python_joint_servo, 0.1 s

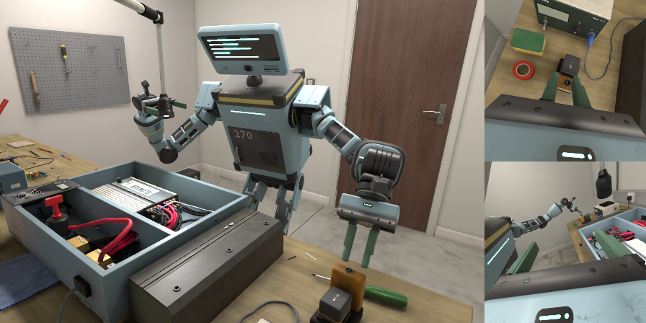R joints 55 33 11 126 -69 79 -15, 409 -192 343, 19 98 -7, 97 -20 -11, 110. L joints 83 51 -27 57 -120 68 -12, 683 576 139, 64 -2 -77, -3 -100 0, 26. Torso joints 423. Camera 1232 655 502, -80 -51 -31, -54 84 1
right.servo_j([0.953, 0.569, 0.195, 2.196, -1.205, 1.377, -0.264])
right.gripper.move(0.110)
left.servo_j([1.455, 0.888, -0.479, 0.998, -2.088, 1.194, -0.216])
left.gripper.move(0.026)
torso.move(0.423)

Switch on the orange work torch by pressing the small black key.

left.servo_j([1.452, 0.886, -0.479, 0.999, -2.089, 1.191, -0.214])
